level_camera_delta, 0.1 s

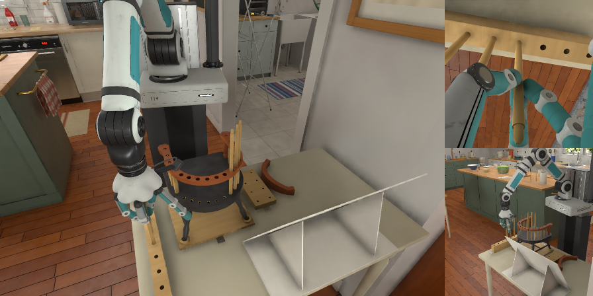R -190 481 396, 0 100 0, -38 0 -92, 3, tips 0 -10 145, 100 -33 140, 6 7 146, -6 7 146, -93 -30 143. Base. Camera 662, 0 58 82, 100 0 0

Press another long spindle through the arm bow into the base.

R500490500500500500513t500526479i500500500m486481483r515480481l503501501
